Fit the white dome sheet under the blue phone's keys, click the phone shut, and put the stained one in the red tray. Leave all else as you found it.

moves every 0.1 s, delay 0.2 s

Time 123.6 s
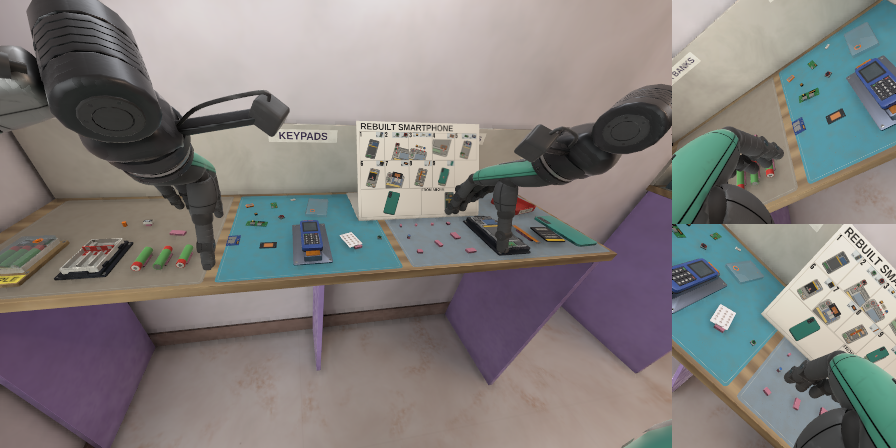C533 R559557340500600500469500595096t515488623i521606624m504606625r487607622l472604602e613505246 L453553320500600500533500406096t515512623i521394624m504394625r487393622l472396602e390525254

hold
B502499500
B508496500
R500500501 B516492500
B523488500
B529485500
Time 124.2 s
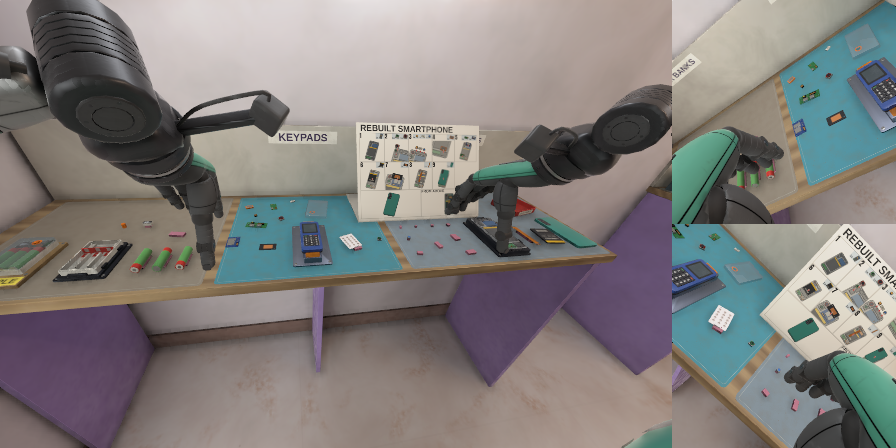C533 R559556340500600500469500595096t515488623i521606624m504606625r487607622l472604602e613506246 L453552321500600500533500406096t515512623i521394624m504394625r487393622l472396602e390525254

B533483499
B536482499
B537482500
B535483500
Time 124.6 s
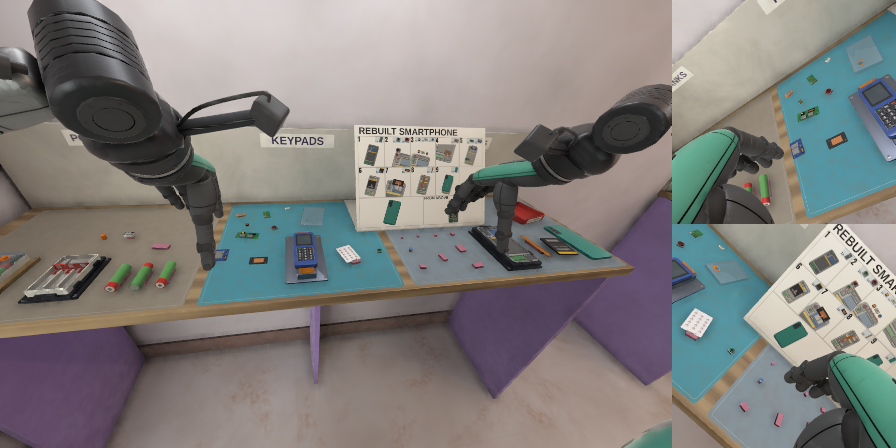C533 R559557340500600500469500595096t515488623i521606624m504606625r487607622l472604602e613505244 L453553320500600500533500406096t515512623i521394624m504394625r487393622l472396602e389525251

B532484500
B529486499
B523488500
B516492500
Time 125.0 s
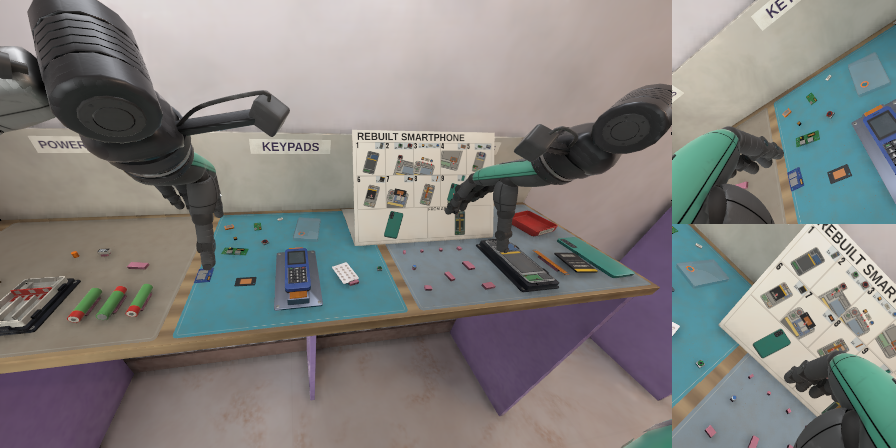C533 R559557340500600500469500595096t515488623i521606624m504606625r487607622l472604602e613505243 L453553320500600500533500405096t515512623i521394624m504394625r487393622l472396602e390525251

B508496500
hold
hold
hold
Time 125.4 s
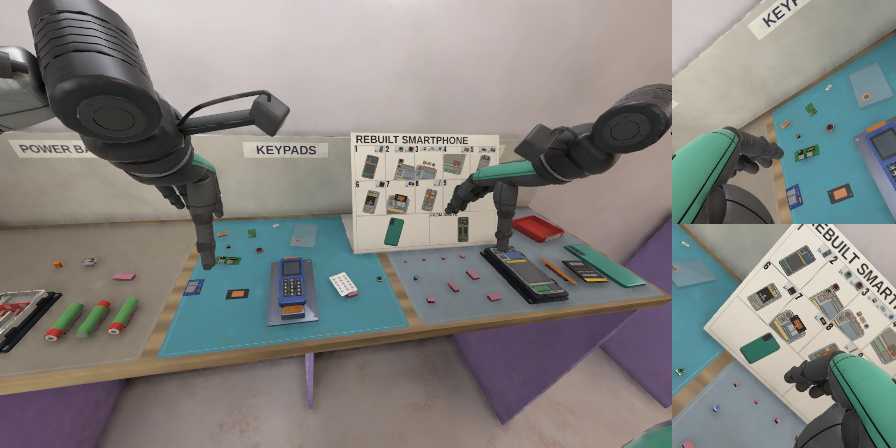C534 R559557340500600499469500595096t515488623i521606624m504606625r487607622l472604602e613505245 L453553320500600499533499405096t515512623i521394624m504394625r487393622l472396602e390525253

hold
hold
hold
L500499499
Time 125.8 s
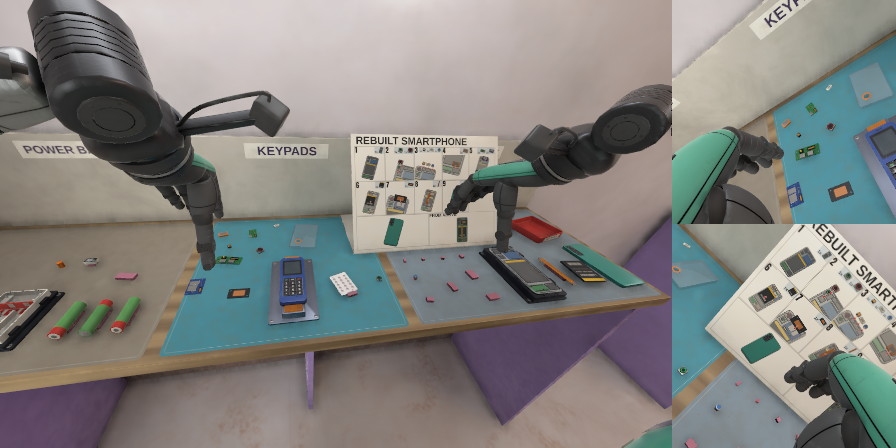C533 R559557340500600500469500595096t515488623i521606624m504606625r487607622l472604602e613506246 L453553320500600500533500405096t515512623i521394624m504394625r487393622l472396602e390525254

hold
hold
hold
hold
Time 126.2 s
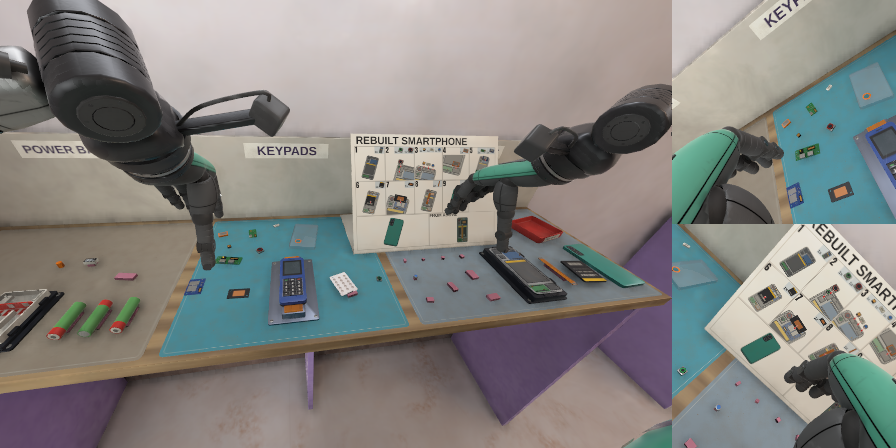C533 R559557340500600500469500595096t515488623i521606624m504606625r487607622l472604602e613506246 L453553320500600500533500406096t515512623i521394624m504394625r487393622l472396602e390525254

Li501500500r500511501l500502501
Li502500500m501500500r500542494l502524507
Li502500500m502500500r502563467l506554496
Lr503550448l507560468
Ll505537455
Ll501510465
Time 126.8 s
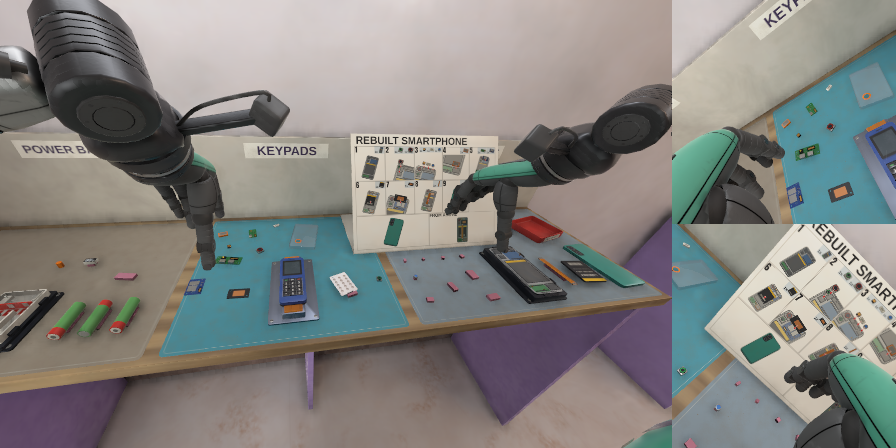C533 R559557340500600500469500595096t515488623i521606624m504606625r487607622l472604602e613506246 L453553320500600500533500405096t515512623i523395624m505394625r488439613l474425609e390525254

Ll500500486
Lr500499495l500499494
Rm500498500
Ri498500500m500481499r500489501l500498501
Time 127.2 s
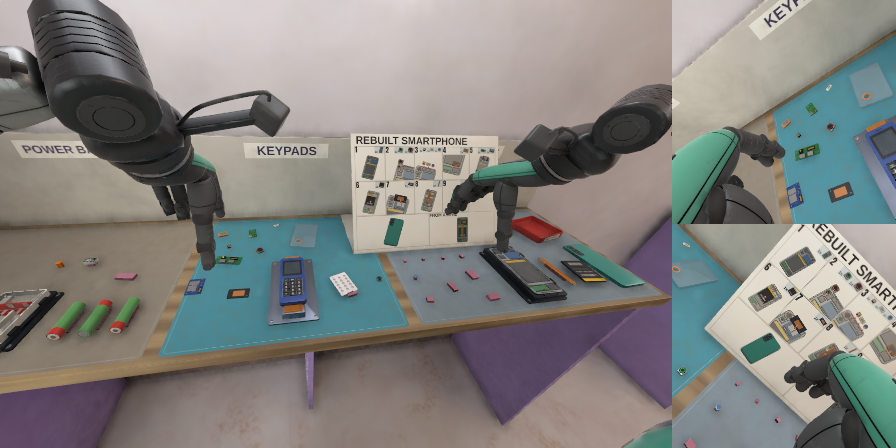C533 R559557340500600500469500595096t515488623i521606624m504606625r487607622l472604602e613506246 L453553320500600500533500405096t515512623i523394624m506394625r490461571l478461563e390525254

Ri496500500m500456485r500458494l502476507
Ri495500500m502445462r502437467l506446496
Rm502460457r503450448l507440468
Ri498500500m502483470l505463455
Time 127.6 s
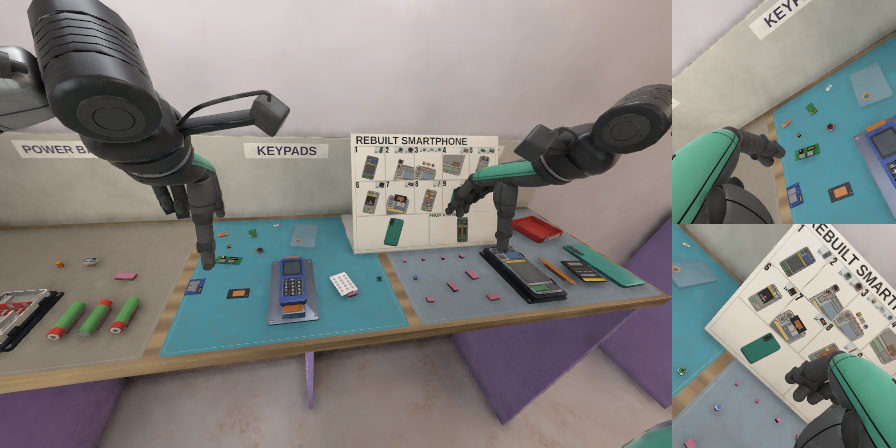C533 R559557340500600500469500595091t515488623i519606624m504583622r487589622l472597606e613506246 L453553320500600500533500405096t515512623i523394624m506394625r490460566l479461560e390525254

Rr501497480l501490465
Rm500499494l500500486
Ri500499500m500500495r500501495l500501494 Li501502501
R495502500500496500500t500506501i500494501 L502502503500505500500t500494501i501509501m500506500
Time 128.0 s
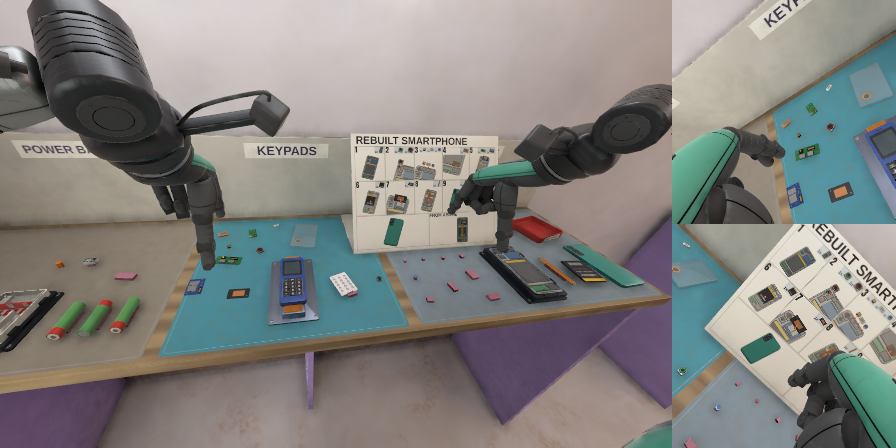C533 R559557340500600500469500595071t515488623i515605624m506543579r490539571l479538566e613505246 L453553320500600500533500405096t515512623i523394624m506394625r490460566l479461560e390525254

R488506501500490500500t500511501i500489501 L506507507500512500500t500489501i500514501m500512500
R483509502500486500500t500512501i500486498 L508510510500516500500t500488501i500512500m500512500
R482510502500485500500t500511499i500486492 L509511511500518500500t500487500i500509500m500512500
R482510502500485500500t500511493i500486484 L509510511500518500500t500495500i500504500m500505500
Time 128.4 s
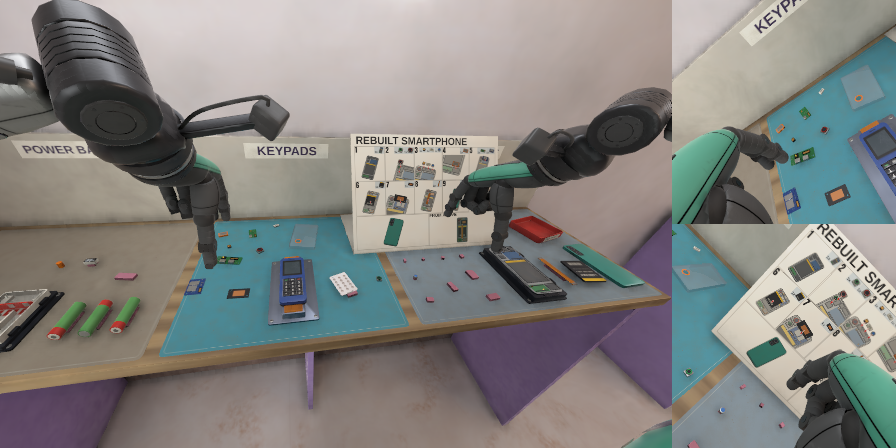C533 R557558340500600500463500593062t515494624i515598625m506543574r490540566l478539560e614508248 L454554322500600500524500403089t515506624i524404626m506400625r490460566l479461560e390527254

R481509502500485500500t500513485i500490486 L509510510501518499500t500494500i500503500m500505500
R481509502500485500500t500510484i500497492 L509510510501518499500t500495500i500501500m500502500
R481510502500485501500t500503491i501498497 L508510511500518500500t500486500i500505500m500506500r500500498l500500498
R481510502500485501500t499500499i500500499 L509511511500518500500t500497500i500501500m500502500r500500499l501500500e502506503
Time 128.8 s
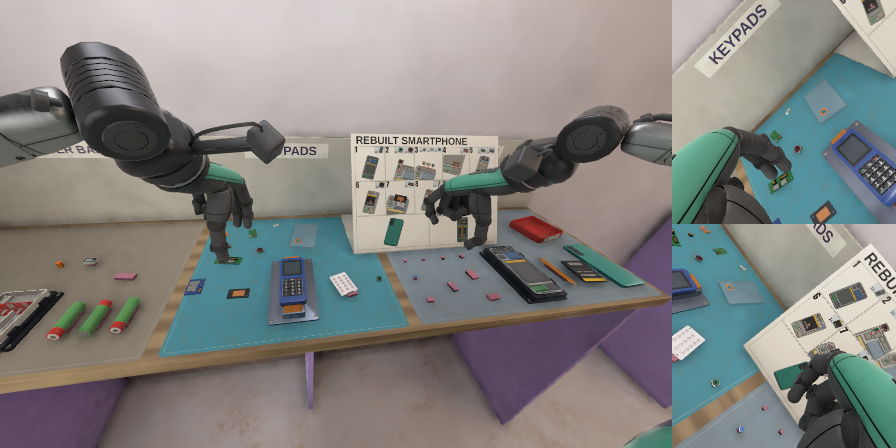C533 R549562341500600500442501582035t516510617i516579610m506543574r490540566l479539560e616515256 L458559327500600500497500400069t515496624i524412626m506410625r490460566l479461560e389531254

R481510502501485500500t500504500i501495498m500500499r500500499l500500499 L509511511500518499500t500503500r500500501
R481509502501485500500t501503498i500499500m500501500r499500500l501500500 L509510510500518499500r500500501l500500501
R483509502500485500500t501505498i501496499m500500499r500500499l500500499 L509510510501518500500
R483510502500485500500t501500498i500502501m500500501r500500501l500500501 L509510511501518500500
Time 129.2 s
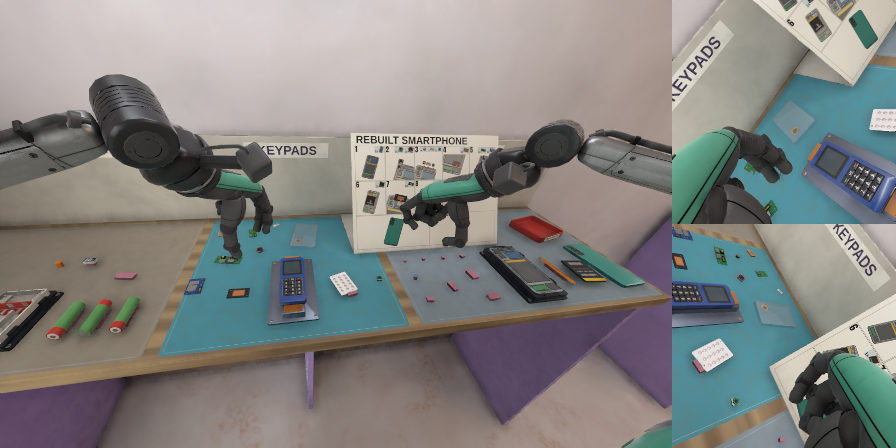C533 R540567342500600500425500566030t515515609i516577607m506543574r490540566l478539559e616528266 L462564331500600499470499405060t515489624i524415626m506414625r490460566l479461559e390534256

R481509503500485500500t500499499 L509510511500518500500
R480509502500485500500 L508510510500518500500
R480510501500485500500 L508510510501518499500
R481510501500485500500 L509510510501518499500
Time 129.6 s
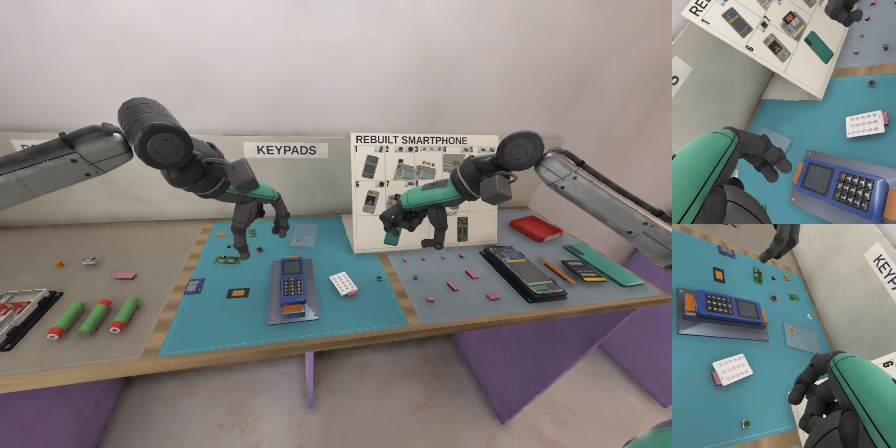C533 R532571343500600500412500547027t516518607i517576607m506543574r490540566l478539560e609552278 L466568336500600500445499416063t515492624i524414626m506414625r490460566l479461560e393538259

R482510502500485500500r500500499 L509511511500518500500
R482510502500485500500 L508511510500518500500
R481510502500485500500 L508511510501518500500e515504510
R482511502501485500500 L507512509501518500500
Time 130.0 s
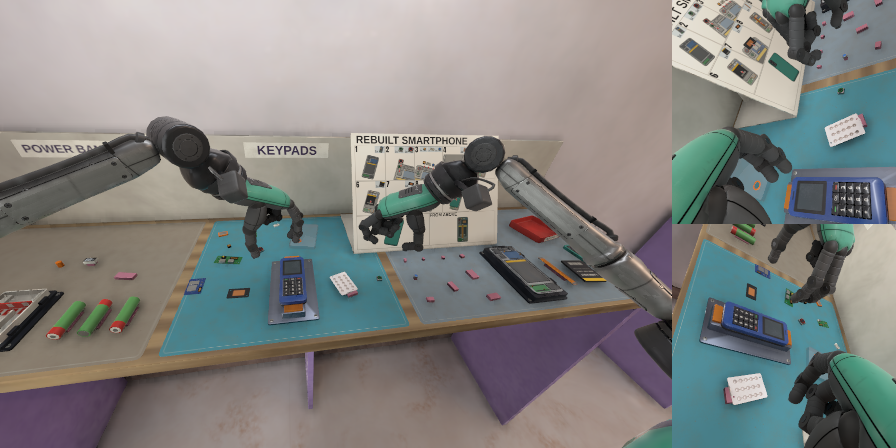C533 R524576344500600500403500526028t516517606i516577608m506544575r490540567l478539560e601561285 L470573341500600500424500435063t515492624i524414626m506414625r490460566l479461560e399543263

R483512501501485500500 L507513508500518500500
R486515501500485500500 L506515507500518500500
R488517502500485501500 L505515507501517500500
R492518501500487500500 L503517504501515500500
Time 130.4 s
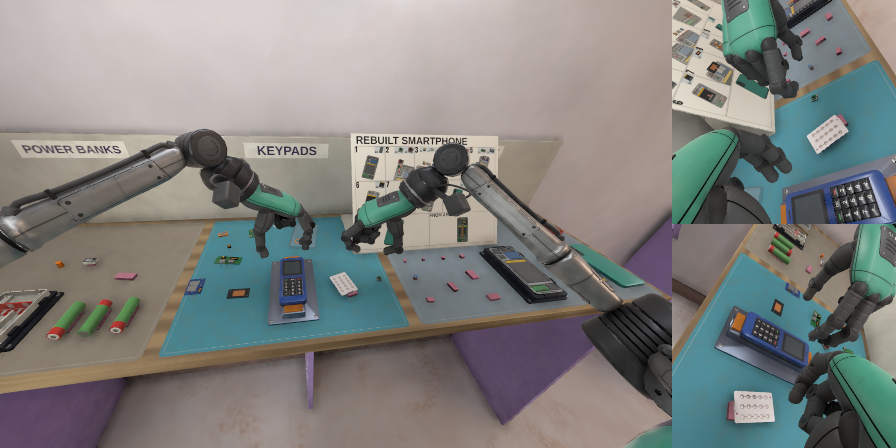C533 R516581345501600500400501503028t516517606i516577608m506544575r490540566l478539560e592566292 L473579345500600500409500458063t515492624i524414626m506414625r490460566l479461560e407545268

R496519500500491500500 L502518502500512500500
R499514499500495500500 L501513500500507500500
R500506499
L499500500
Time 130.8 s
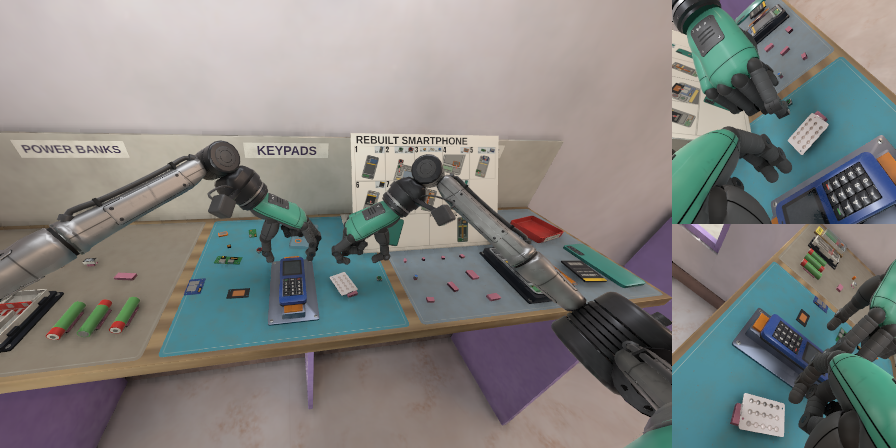C533 R512589345500600500401500484028t516517606i516577608m506544575r490540566l478539560e587569294 L474586347500600500402500479063t515492624i524414626m506414625r490460566l479461560e414549271

hold
hold
hold
L502509498
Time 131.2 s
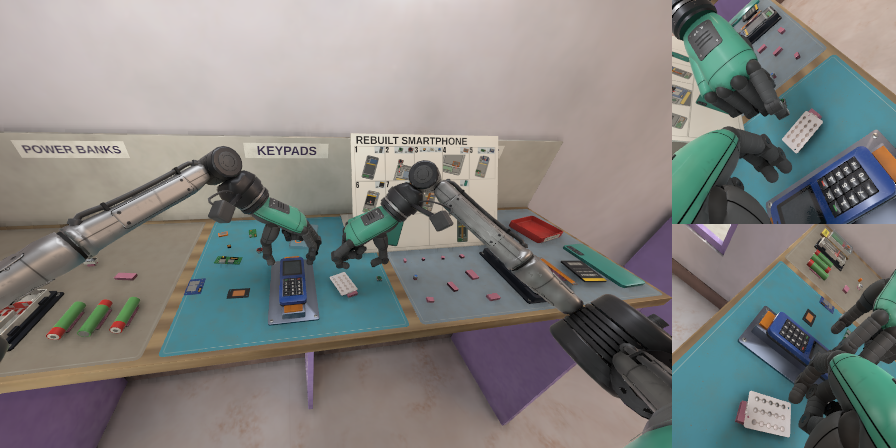C533 R512591345500600500402500482028t516517606i516577608m506544575r490540566l478539560e586570294 L474588347500600500402500481063t515492624i524414626m506414625r490460566l479461560e415549271

L503518497500501500500
L502519498
L501514500
L500507500
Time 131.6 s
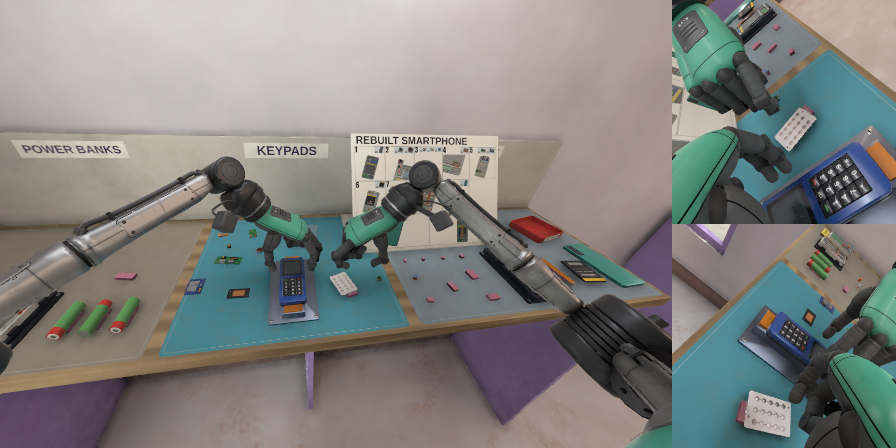C533 R512591345500600500402500482028t516517606i516577608m506544575r490540566l478539560e586570294 L475593346500600500402500482063t515492624i524414626m506414625r490460566l479461560e415551271

hold
hold
Lt500497500i500502500m500503500
Lt500495500i500504500m500505500
Lt500495500i500505500
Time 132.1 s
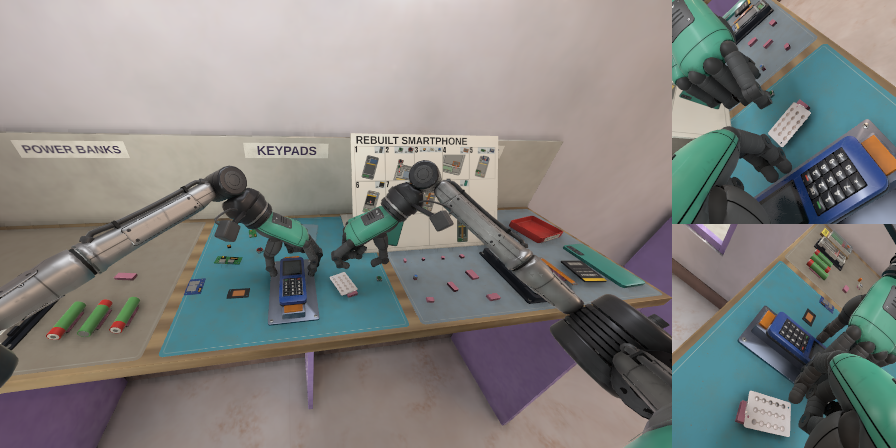C533 R512591345500600500402500482028t516517606i516577608m506544575r490540566l478539560e586570294 L475596346500600500402500482063t515492624i524414626m506414625r490460566l479461560e415553271

Lt500495500i500505500m501505500
Lt500496500i500505500m501505500
Lt500496500i500505500m500505500
Lt500501500i500505500m500502500
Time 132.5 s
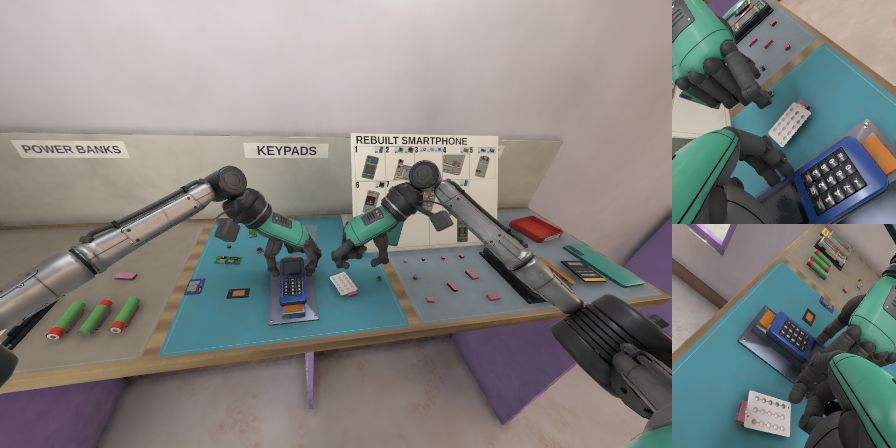C533 R512591345500600500402500482028t516517606i516577608m506544575r490540566l478539560e586570294 L475596346500600500402500482052t515487624i524420626m506420625r490460566l479461560e415553271

Lt500490499m500505499
Lt502468492i499515497m499515495r500500497l500500498
Lt505449480i498525493m499524491l501500497
Lt506446476i497528491m499526489r500500497
Lt506445475i497530491m499529489r500500497l501499497
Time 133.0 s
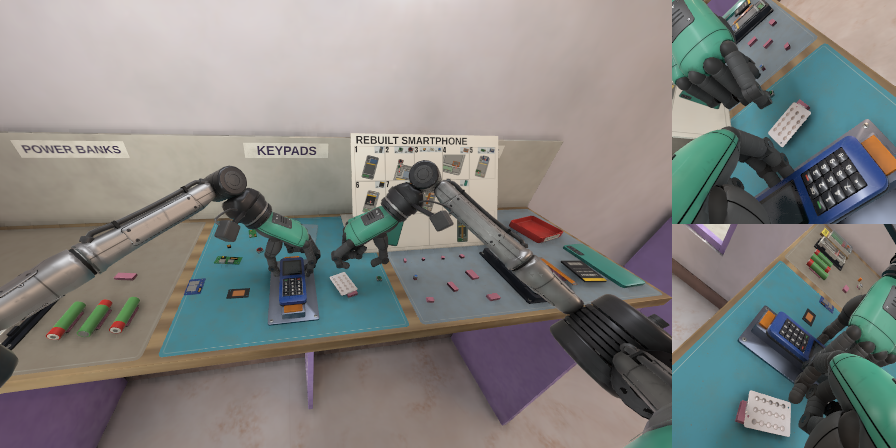C533 R512591345500600500402500482028t516517606i516577608m506544575r490540566l478539560e586570294 L475596346500600500402500482046t515484624i524423626m506423625r490460565l478461558e415553271

Lr500500497
L500497500r500500497l500500498
L500495500r500500497l500500498
L500492500
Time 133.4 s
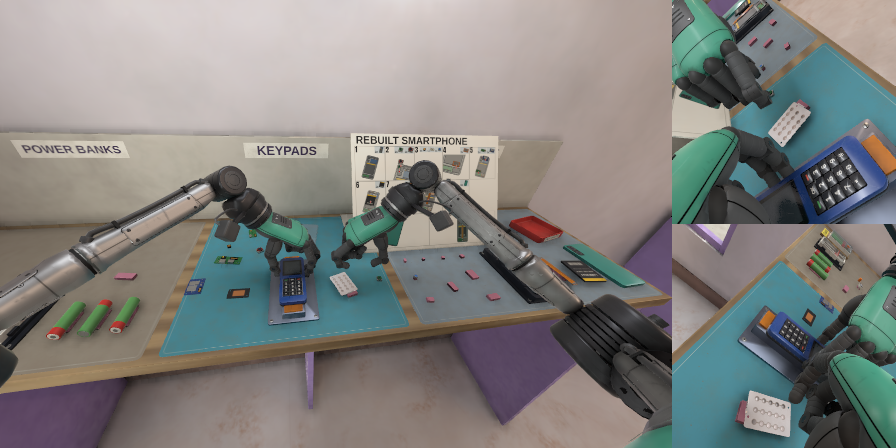C533 R512591345500600500402500482028t516517606i516577608m506544575r490540566l478539560e586570294 L475596346500600500402500482045t515484624i525424625m506423625r490460561l479460555e415553271

L500489499t507445474r500499498l500499498
L499487498500499500500e496491500
L496489497500497500500
L485492492500492500500r499499498l500499499
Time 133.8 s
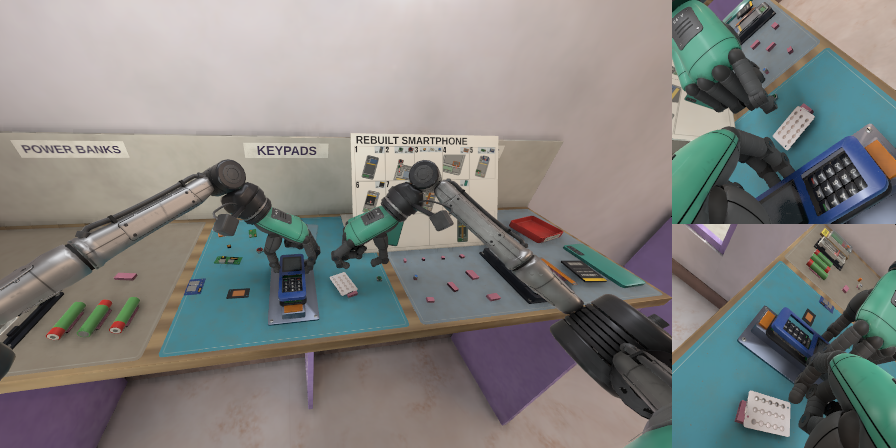C533 R512591345500600500402500482028t516517606i516577608m506544575r490540566l478539560e586570294 L475593346500600500402500482045t515484624i525424625m506423625r491460558l479459553e415552271

R498500500 L474495485500487500500
R486500496 L468498481500484500500
R473500492 L466500479500483500500r500498499l500500499
R462501490500501500500 L465500479499483500500
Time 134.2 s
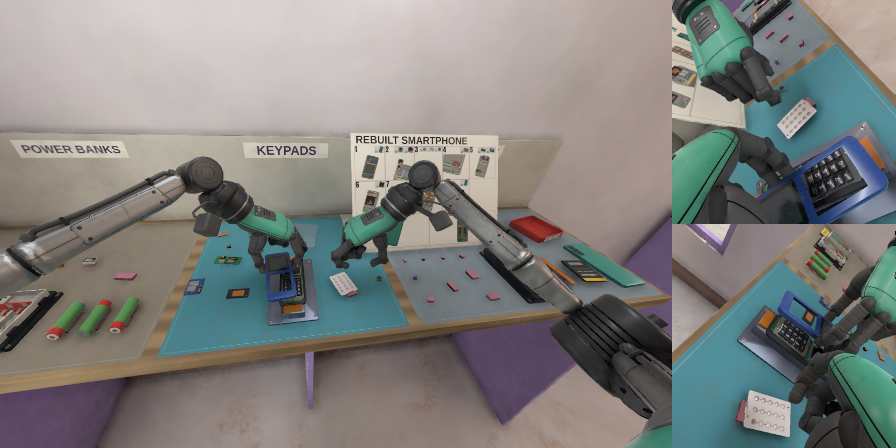C533 R511591345500600500402500482028t516517606i516577608m506544575r490540566l478539560e586570294 L467589342500600500405500468045t515484624i525424625m506423625r490459556l478458552e405551266

R454502488 L465500480499483500500e467497468
R450502487500502500500 L466501480500483500500e470495467
R452502487 L467500480500484500500
R461504489501501501500 L472500483499486500500
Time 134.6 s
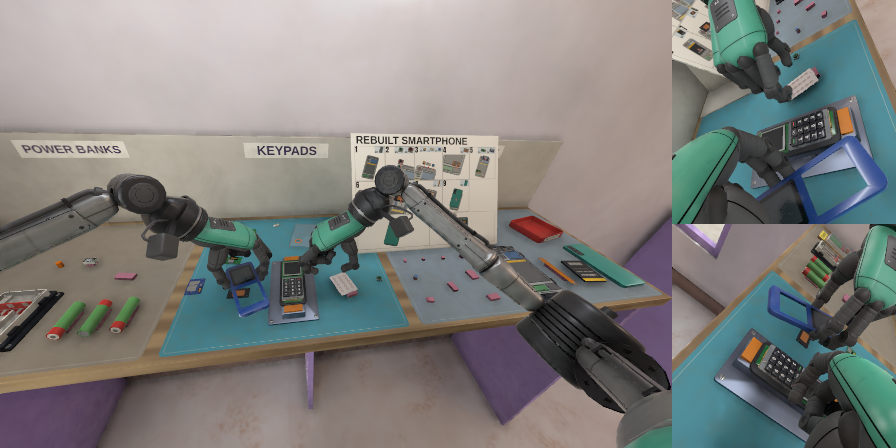C533 R494592340501600499401501483028t516517606i516577608m506544575r490540566l478539560e578572297 L452590333500600500417500444045t515484624i525424625m506423625r490457556l478458551e389552253

R472506492501501501500 L479500487499489500500
R485505496 L489500493500494500500
hold
hold
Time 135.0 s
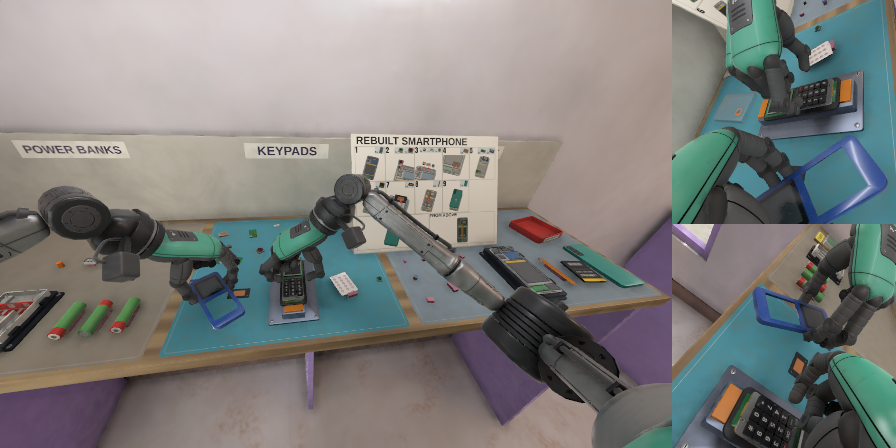C533 R478594336501600500401501485028t516517606i516577608m506544575r490540566l478539560e567575300 L441590326500600500429500429045t515484624i525424625m506423625r490457556l478458551e380551240

L500499500499500500500
hold
R500501499 Lt507448476i496529491m499527489
R501507499 L500500500t506454482i496525493m499523492
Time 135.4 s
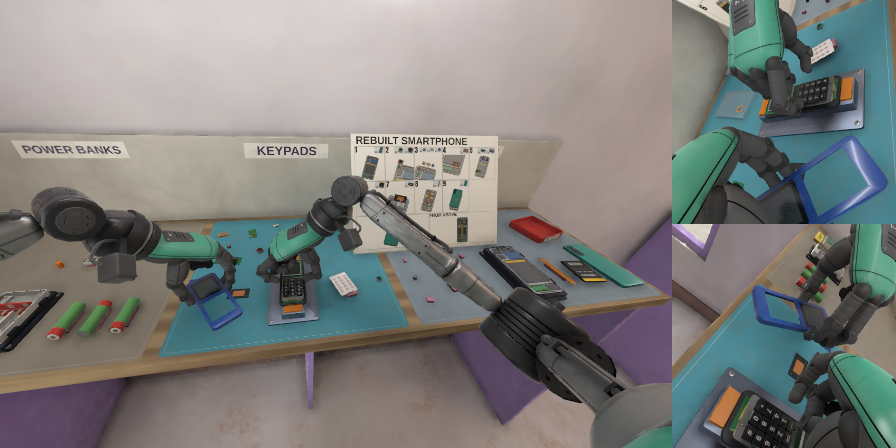C533 R478594336500600500401500485028t516517606i516577608m506544575r490540566l478539560e566575300 L441590326500600500430500429045t515484624i525424625m506423625r490457556l478458551e379550239

R501513500 Lt505461487i497521495m499520494
R501513500 Lt503468492i498517497m499516496
R500509500 Lt502472493i499516497m500514496
Lt501474494i499514497m500513497
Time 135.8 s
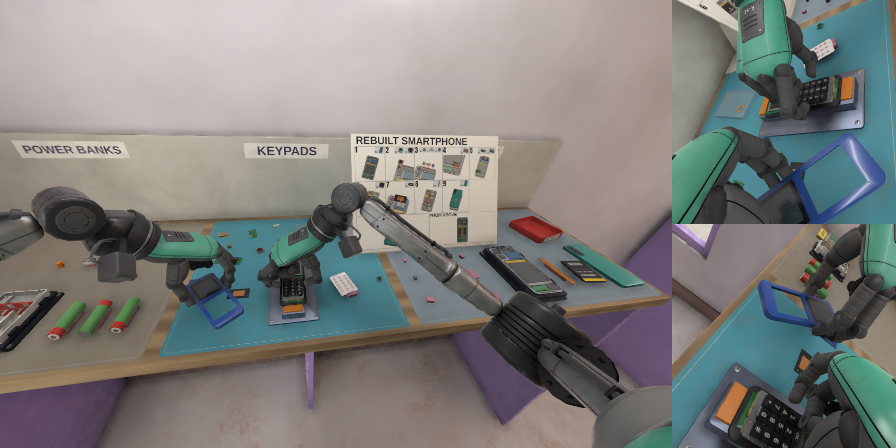C533 R478598336500600500401500485028t516517606i516577608m506544575r490540566l478539560e567576299 L440590326500600500430500429045t517484625i523423625m506424625r490457556l478458551e379550239

Lt500476495m500512497
Lt500477495i499513498m500511497
Lt500478495i499512498
Ri499500500 Lt501478496i499511499m500510498
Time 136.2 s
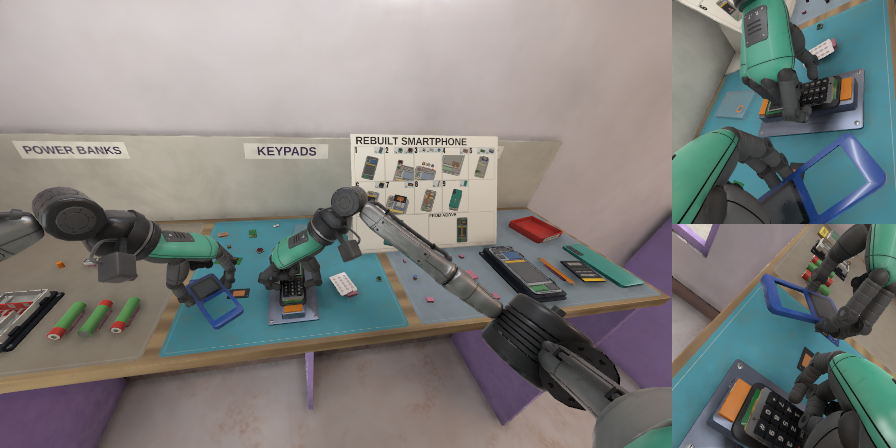C533 R478599336500600500401500485028t516517606i516577608m506544575r490540566l478539560e567577299 L440590326500600500430500429046t516485625i523424625m506424625r490457556l478458551e379550240

Rt500503500 Lt501479497
R500500499t501505500
R499498499 Lt500480496
Li499510498
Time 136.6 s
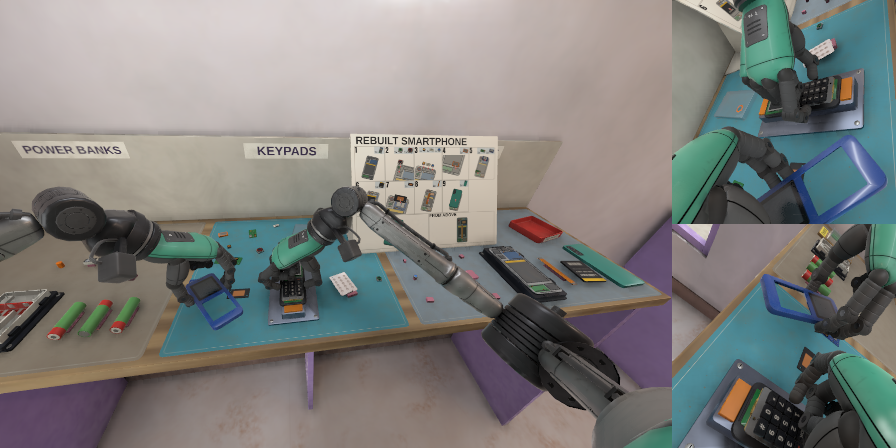C533 R478599336500600500401500485027t516518606i516577608m506544575r490540566l478539560e567577299 L441590326500600500430500429047t516485625i523423626m506424626r490457556l478458551e379550240

Rt499499500i500498500m500500499l501500499
Rt500502499i501496499m500500497r500501498l501500498 Lt501480497m500509498
Rr500500497l501500497
Rt500503499i500496499m500500497r500500497
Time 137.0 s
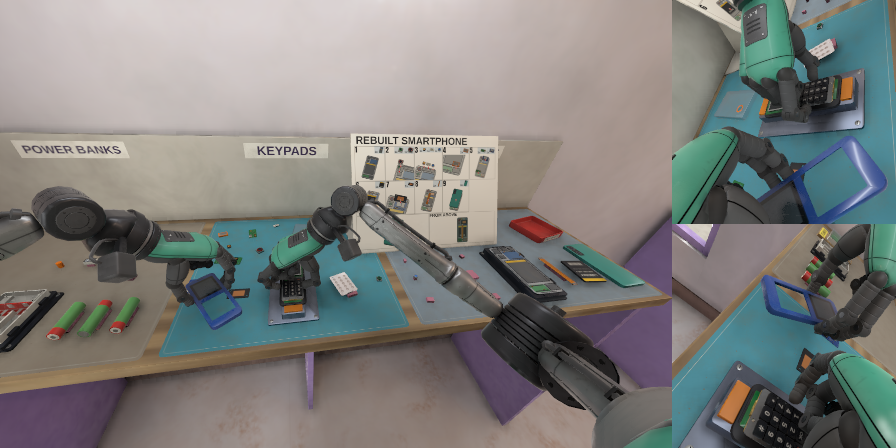C533 R478599336500600500401500485025t516520607i516576608m506544574r490540566l479539560e567577299 L441590326500600500430500429047t515485624i523424626m507424626r490457556l478458551e379550239

R500499500t500504499i500497499m500500497r500500497l500500497
R500496500t500504499i500497499m500500497r500500497
R501493499m500500497r500500497l500500498
R506489497t501505499i501496499m500500497r500500497l501501498
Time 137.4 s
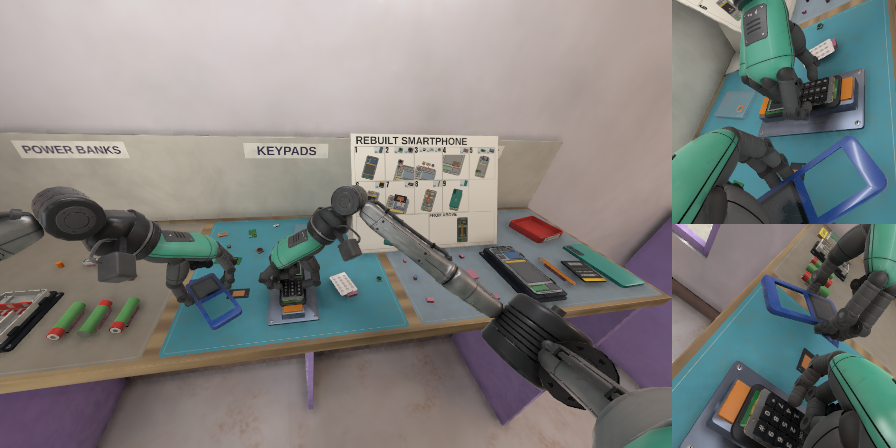C533 R478598336500600500401500485023t516521606i517573607m506544570r490540562l479539556e567577299 L441590326500600500430500429047t515485624i523424626m507424626r490457556l478458551e379550239

R515487494m500500497l501501498
R530491489t500505499m500500497r500501498l500501498
R542497484m500500497r500501498l500500498
R549500481
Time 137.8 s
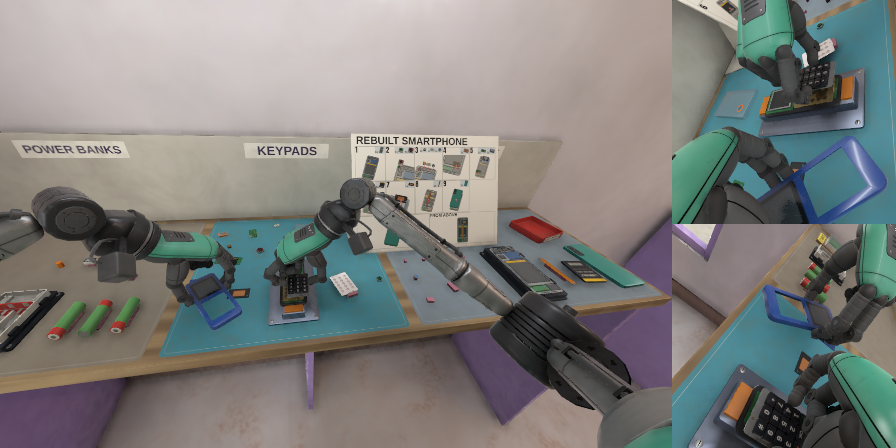C533 R483594334500600500401500485022t517521606i517573607m506544566r490540559l479540553e570576299 L441590326500600500430500429047t515485624i523424626m507424626r490457556l478458551e380550239

R548504481m500501498r499501499l500501499
R535516486
R520527493
R508527497r500501499l500501499
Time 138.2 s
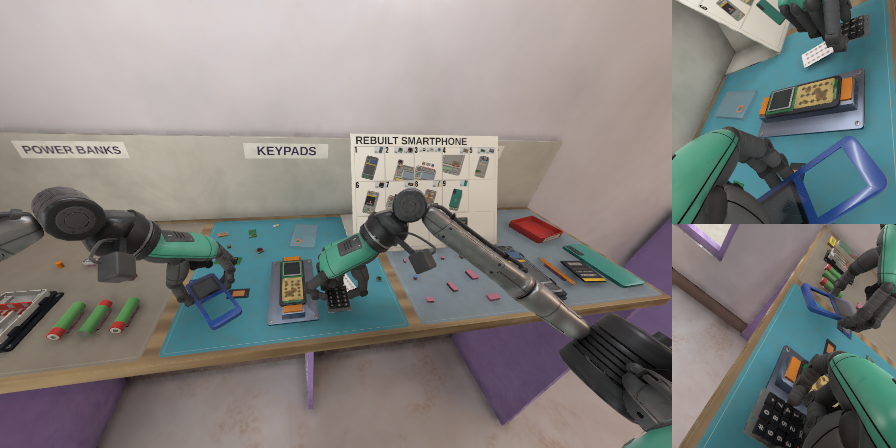C533 R502595327500600501401500485022t517521606i517573607m506544563r490541557l478541552e588574289 L440590326500600500430500429047t515485624i523424626m507424626r490457556l478458551e379550239

R502519500
R500509500
hold
R500500499
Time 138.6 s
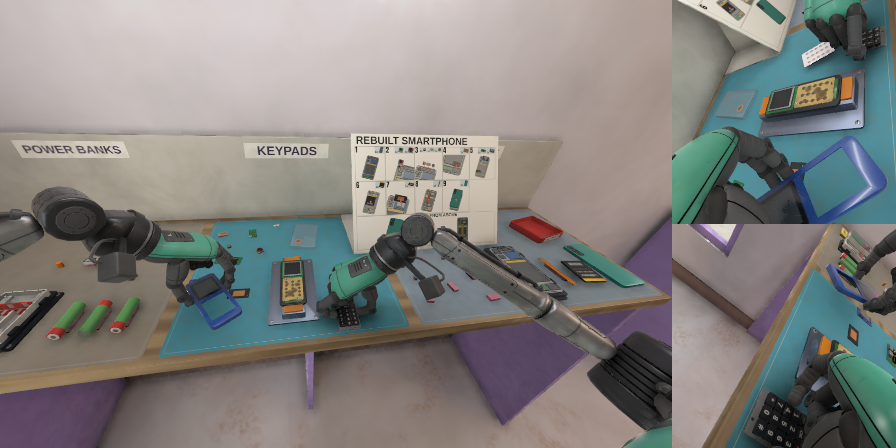C533 R506605325500600500401500485023t517521606i517573607m506545563r490542556l478542551e594574283 L441590326500600500430500429047t515485624i523424626m507424626r490457556l478458551e380550239

hold
Rt500504499i500496499r500501500
Rt500501500i500499500r500501500
Rt500499500i500501500r500499500
Rt500498500i500502500r500499500
